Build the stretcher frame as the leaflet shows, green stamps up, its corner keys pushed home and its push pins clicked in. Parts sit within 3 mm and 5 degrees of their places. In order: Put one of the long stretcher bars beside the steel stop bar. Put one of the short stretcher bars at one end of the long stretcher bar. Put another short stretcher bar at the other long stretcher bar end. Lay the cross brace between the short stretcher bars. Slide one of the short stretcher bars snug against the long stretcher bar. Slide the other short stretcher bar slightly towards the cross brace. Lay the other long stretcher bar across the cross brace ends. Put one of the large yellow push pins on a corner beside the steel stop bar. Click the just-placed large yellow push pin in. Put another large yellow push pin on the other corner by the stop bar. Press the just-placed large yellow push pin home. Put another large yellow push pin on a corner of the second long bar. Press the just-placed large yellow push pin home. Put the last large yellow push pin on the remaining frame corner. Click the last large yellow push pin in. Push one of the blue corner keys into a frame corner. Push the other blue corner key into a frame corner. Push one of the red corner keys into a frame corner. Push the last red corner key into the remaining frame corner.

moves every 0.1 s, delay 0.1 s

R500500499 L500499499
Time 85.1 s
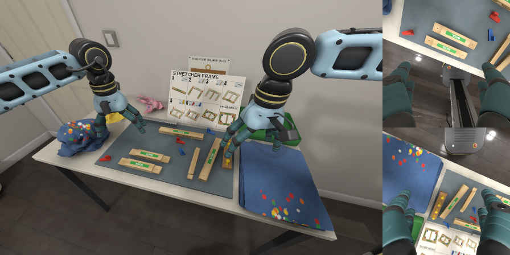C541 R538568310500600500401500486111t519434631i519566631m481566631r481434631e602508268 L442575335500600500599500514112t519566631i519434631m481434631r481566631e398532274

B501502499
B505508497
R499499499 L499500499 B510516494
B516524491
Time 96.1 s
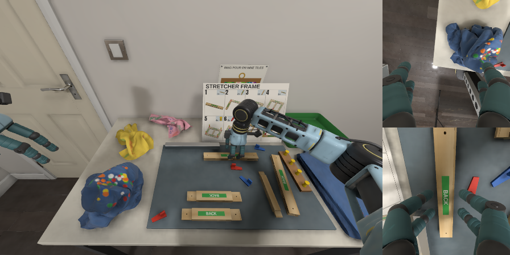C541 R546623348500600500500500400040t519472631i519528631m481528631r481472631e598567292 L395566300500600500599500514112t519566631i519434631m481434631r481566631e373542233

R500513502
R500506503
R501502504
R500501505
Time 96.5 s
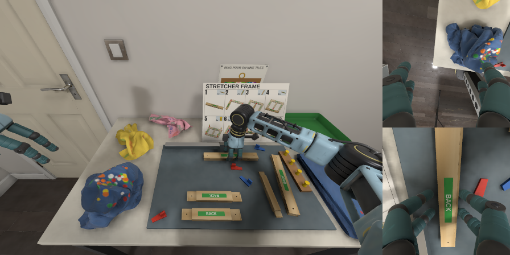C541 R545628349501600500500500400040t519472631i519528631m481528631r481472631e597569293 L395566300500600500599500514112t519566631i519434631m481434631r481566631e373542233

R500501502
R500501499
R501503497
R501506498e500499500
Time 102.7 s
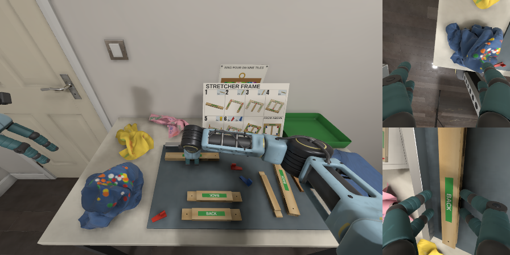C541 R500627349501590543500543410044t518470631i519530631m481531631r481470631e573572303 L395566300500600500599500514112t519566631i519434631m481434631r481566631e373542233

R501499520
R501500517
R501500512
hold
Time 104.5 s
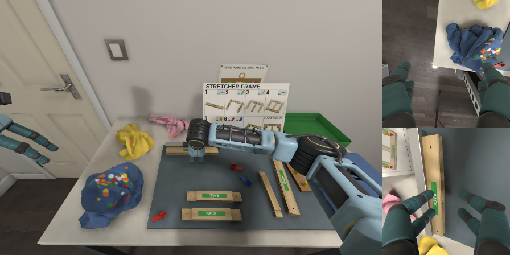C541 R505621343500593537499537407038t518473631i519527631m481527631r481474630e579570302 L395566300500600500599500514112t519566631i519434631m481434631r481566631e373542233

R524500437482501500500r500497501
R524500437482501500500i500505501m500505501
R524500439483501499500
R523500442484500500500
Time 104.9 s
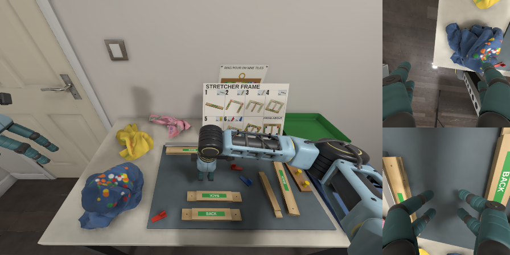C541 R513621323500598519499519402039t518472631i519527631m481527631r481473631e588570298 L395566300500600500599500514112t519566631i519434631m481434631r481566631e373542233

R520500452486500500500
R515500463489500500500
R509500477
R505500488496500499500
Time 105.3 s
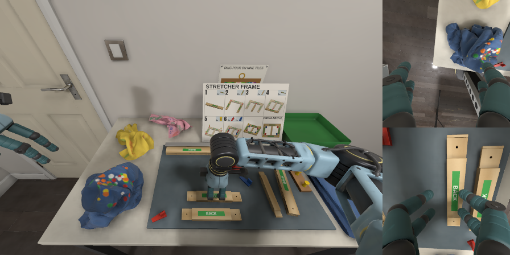C541 R519621306499600504498504400040t518472631i519528631m481528631r481472631e595571293 L395566300500600500599500514112t519566631i519434631m481434631r481566631e373542233

hold
hold
hold
R500508500
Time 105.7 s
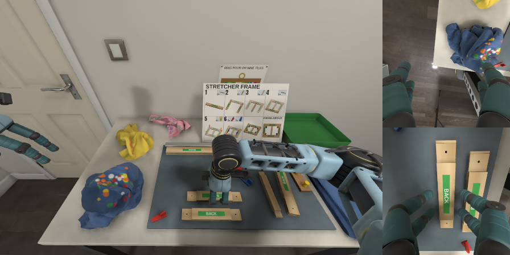C541 R521621303500600500498500400040t518472631i519528631m481528631r481472631e596571293 L395566300500600500599500514112t519566631i519434631m481434631r481566631e373542233

R500515501
R501519501499500500500
R501518501
R501513499
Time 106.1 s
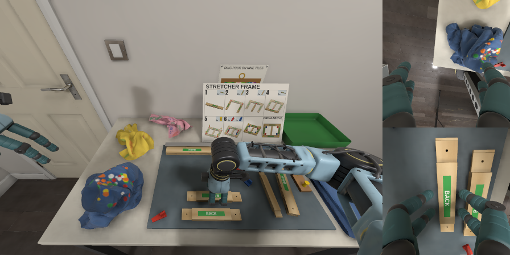C541 R520625303501600500498500400040t518472631i519528631m481528631r481472631e596572292 L395566300500600500599500514112t519566631i519434631m481434631r481566631e373542233

R501508499
R501506499
R501507499
hold
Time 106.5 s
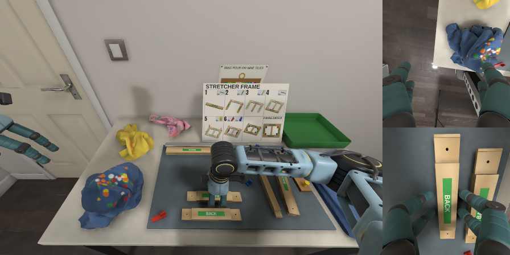C541 R521629303501600499498499400040t518472631i519528631m481528631r481472631e596574292 L395566300500600500599500514112t519566631i519434631m481434631r481566631e373542233

hold
R500501499
Rt500504500i500495500m500495500r500505500
hold
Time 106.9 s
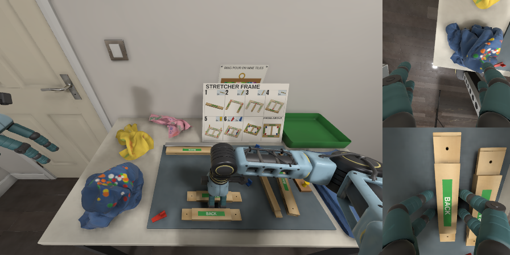C541 R521630303500600499498499400040t518472631i519528631m481528631r481472631e596574292 L395566300500600500599500514112t519566631i519434631m481434631r481566631e373542233

Rt500504500i500495500m500495500r500505500
Rt500504501i500495500m500495500r500505500
Rt500504501i500499500m500499500r500501500
Rt500503499i500494498m500494498r500506498
Rt500508497i500484495m500484495r500516495
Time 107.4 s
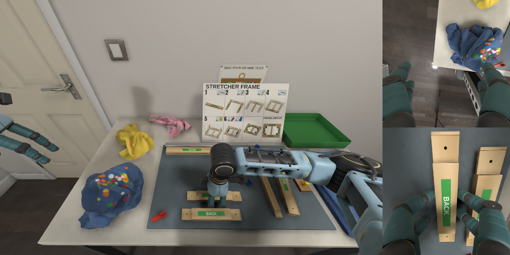C541 R520630303500600499498499400031t518477632i519524631m481524631r481477631e596574292 L395566300500600500599500514112t519566631i519434631m481434631r481566631e373542233

Rt500514495i500475491m500476491r500524491
Rt500515494i500475490m500475490r500525490
Ri500476491
Rt500514495
hold
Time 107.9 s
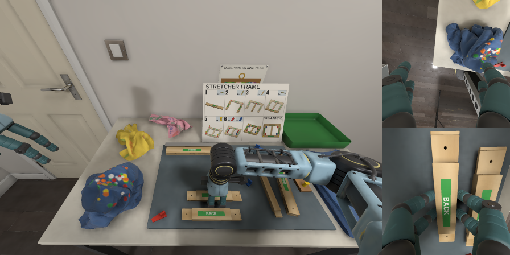C541 R520630303500600499498499400028t518478630i519522631m481522631r481478631e596574292 L395566300500600500599500514112t519566631i519434631m481434631r481566631e373542233

hold
R500490500500501500500
R498482501500503500500
R492478503501508500500
R486481506500514500500
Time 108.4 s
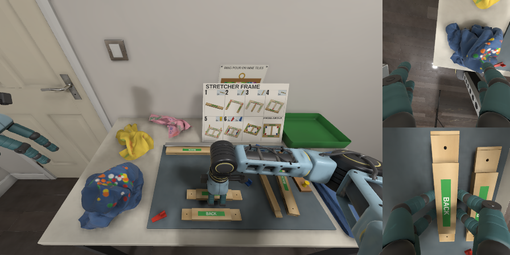C541 R520627304500600499496499400028t518478630i519522631m481522631r481478631e595574292 L395566300500600500599500514112t519566631i519434631m481434631r481566631e373542233

R480487509500519500500e480498514
R477493511500522500500
R475497511500524500500
R474498511501525501500
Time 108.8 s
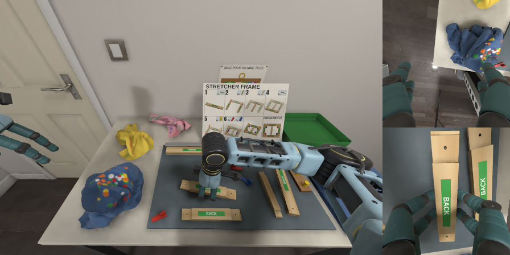C541 R513623307501600499475499403028t518478630i519522631m481522631r481478631e590573296 L395566300500600500599500514112t519566631i519434631m481434631r481566631e373542233

R474499511501525501500
R475499511501525501500
R475500511500524500500
R475500511500524500500
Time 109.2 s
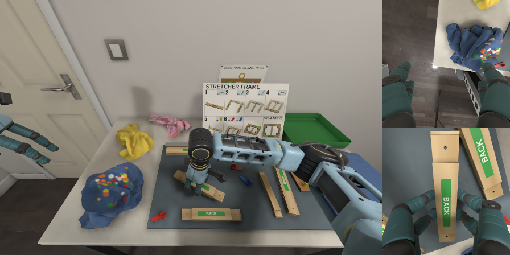C541 R504623311500600500448500415028t518478630i519522631m481522631r481478631e581575300 L395566300500600500599500514112t519566631i519434631m481434631r481566631e373542233

R474499512500525500500
R475499512501525501500
R475499512501525501500
R475499511501525501500
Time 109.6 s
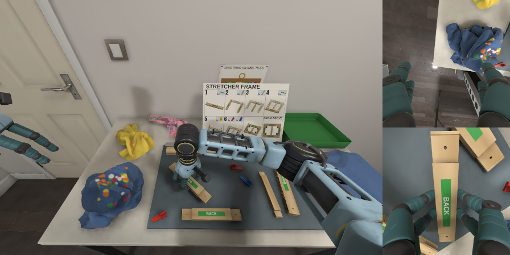C541 R496623315501600499426500433028t518478630i519522631m481522631r481478631e571576302 L395566300500600500599500514112t519566631i519434631m481434631r481566631e373542233

R475499511500525500500
R475499511500524500500
R475500511501524500500
R475500511501524501500
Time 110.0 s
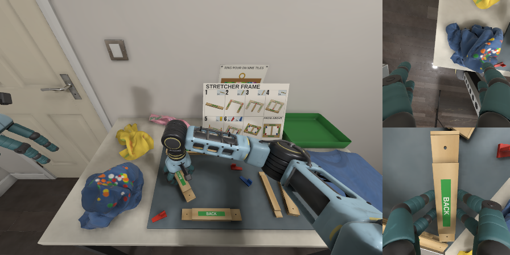C541 R487623319501600499410500457028t518478630i519522631m481522631r481478631e562577303 L395566300500600500599500514112t519566631i519434631m481434631r481566631e373542233

R475500511501525501500
R475500511501525501500
R477504511501523500500
R480509509500519500500
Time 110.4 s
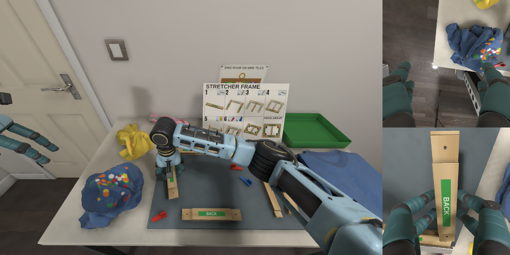C541 R478623323500600499401500485028t518478630i519522631m481522631r481478631e553577303 L395566300500600500599500514112t519566631i519434631m481434631r481566631e373542233

R486515506501514501500
R492518503501508501500
R497514501
hold
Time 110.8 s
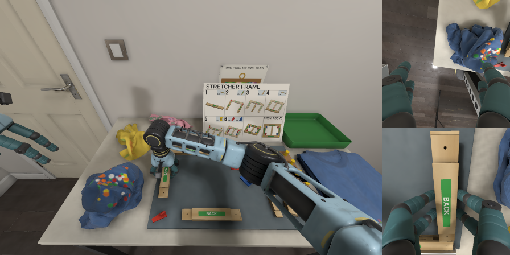C541 R473628326500600500400500500028t518478630i519522631m481522631r481478631e546578302 L395566300500600500599500514112t519566631i519434631m481434631r481566631e373542233

R501502499
hold
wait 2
R501502502500501501500
R502503504
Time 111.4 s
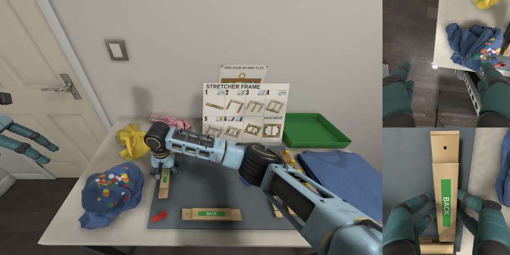C541 R473629326500600500400500500028t518478630i519522631m481522631r481478631e546579302 L395566300500600500599500514112t519566631i519434631m481434631r481566631e373542233

R502503507
R502502509
R501501512
R501500515501500500500
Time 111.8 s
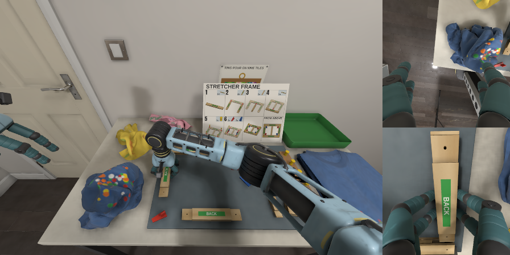C541 R473630328499600500400499501028t518478630i519522631m481522631r481478631e546579302 L395566300500600500599500514112t519566631i519434631m481434631r481566631e373542233

R502500517
R502500517
R502500515
R501500511
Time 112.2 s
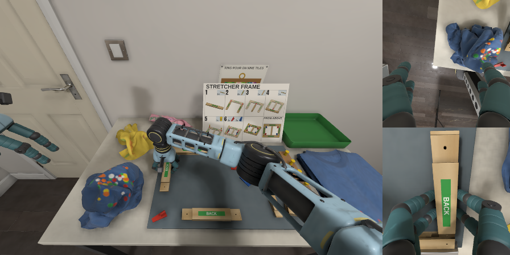C541 R473630333499600500400499501028t518478630i519522631m481522631r481478631e544577302 L395566300500600500599500514112t519566631i519434631m481434631r481566631e373542234

R501500506
R501500503
hold
hold
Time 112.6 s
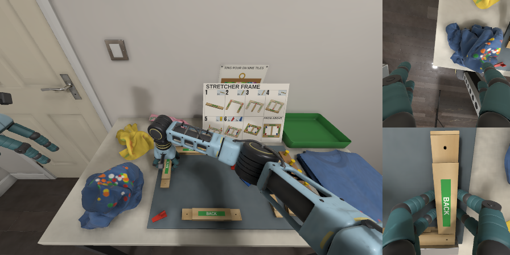C541 R473630336499600500400499501028t518478630i519522631m481522631r481478631e543577302 L395566300500600500599500514112t519566631i519434631m481434631r481566631e373542233

hold
Rt500507498i500488496m500488496r500512496
Rt500499500i500501500m500501500r500501500
R501500499t500498500i500502500m500502500r500498500
Rt500496500i500504500m500504500r500496500
R501500499t500494500i500507500m500506500r500493500
Rt500494501m500506500r500493500
Rt500497501i500504500m500504500r500493500
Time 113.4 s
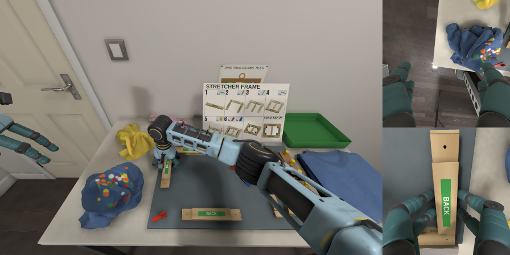C541 R473631336499600501400499501037t518473630i519527631m481527631r481474631e543577302 L395566300500600500599500514112t519566631i519434631m481434631r481566631e373542233

Rr500496500
Rt500499500r500499500
R501499499r500501500
R501494499
R501485499
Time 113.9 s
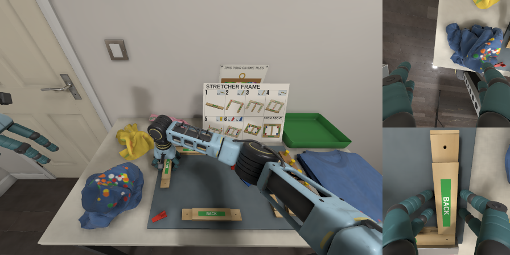C541 R473631336499600501400499501044t518470631i519530631m481530631r481469631e543577302 L395566300500600500599500514112t519566631i519434631m481434631r481566631e373542233

R504476496500503500500t500499500i500501500e505489505
R508470492500508500500
R514472486500513500500
R518478480500518500500
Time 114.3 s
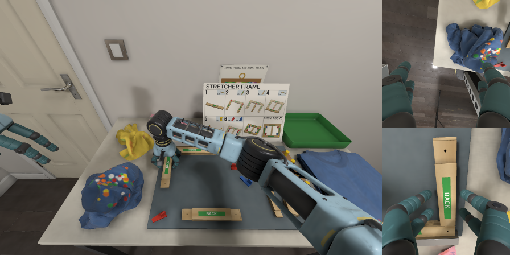C541 R474624335500600501400499505045t518469631i519531631m481530631r481469631e545574303 L395566300500600500599500514112t519566631i519434631m481434631r481566631e373542233

R522486476499521500500
R523493474499523500500
R524497474499523500500e526509498
R523499474499524500500e527504499
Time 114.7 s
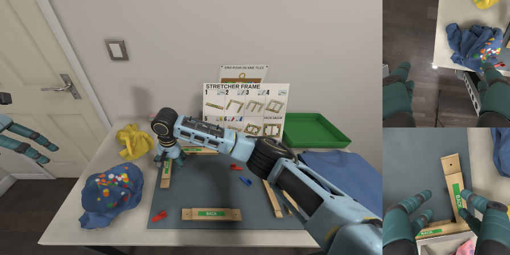C541 R480618329499600501404499527046t518469631i519531631m481530631r481469631e553576304 L395566300500600500599500514112t519566631i519434631m481434631r481566631e373542233

R524499474499524500500e526501499
R524500473499524500500e526501498
R524500473499524500500e526499498
R524500473499524499500e525498498
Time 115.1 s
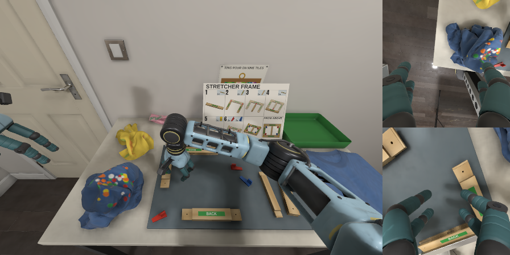C541 R488618320499600501414499552046t518469631i519531631m481530631r481469631e562577303 L395566300500600500599500514112t519566631i519434631m481434631r481566631e373542233

R524500474499524499500e524496498
R524500474499524500500e525495497
R524500474499524500500e525495496
R524500473499524500500
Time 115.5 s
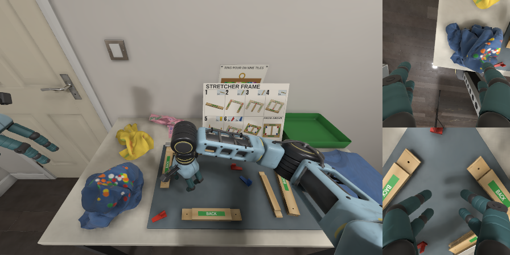C541 R495618312500600501432499573046t518469631i519531631m481530631r481469631e571576303 L395566300500600500599500514112t519566631i519434631m481434631r481566631e373542233

R524500474499524500500
R524501473499523500500
R524500474499523500500
R523500474499524500500e521501491
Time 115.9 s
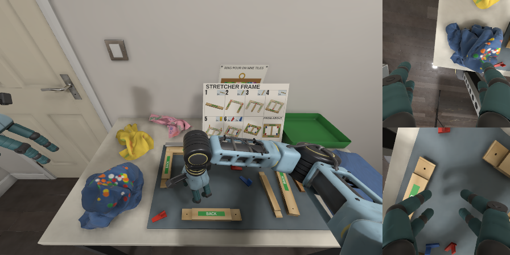C541 R503618303499600501454499589046t518469631i519531631m481530631r481469631e579576300 L395566300500600500599500514112t519566631i519434631m481434631r481566631e373542233

R523500474499524500500e522496492
R523500474499524500500e522492493
R522500475499522500500
R520501478499519500500
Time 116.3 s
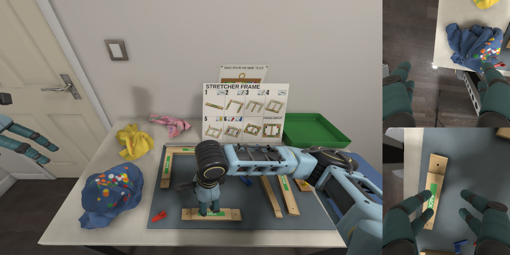C541 R510618295499600501480499598046t518469631i519531631m481530631r481469631e586576297 L395566300500600500599500514112t519566631i519434631m481434631r481566631e373542233

R516504483499515499500
R510508489500510499500
R506510494
hold
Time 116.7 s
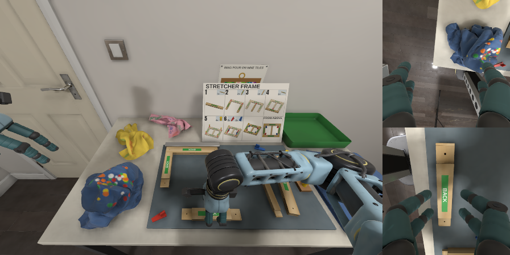C541 R516619289500600500500500600046t518469631i519531631m481530631r481469631e591575294 L395566300500600500599500514112t519566631i519434631m481434631r481566631e373542234

hold
hold
hold
R500506499
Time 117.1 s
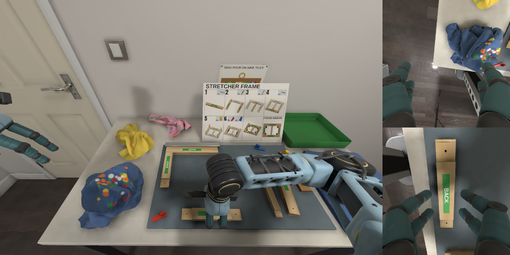C541 R516621288500600500501500600046t518469631i519531631m481530631r481469631e592576294 L395566300500600500599500514112t519566631i519434631m481434631r481566631e373542234

R500512499
R500518500
R500520500500500501500
R501518500
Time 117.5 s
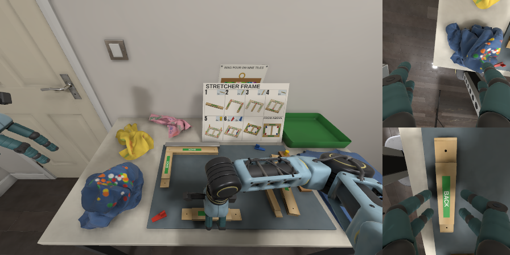C541 R516625288500600500501500600046t518469631i519531631m481530631r481469631e592577293 L395566300500600500599500514112t519566631i519434631m481434631r481566631e373542234

R501515499
R501509499
hold
hold
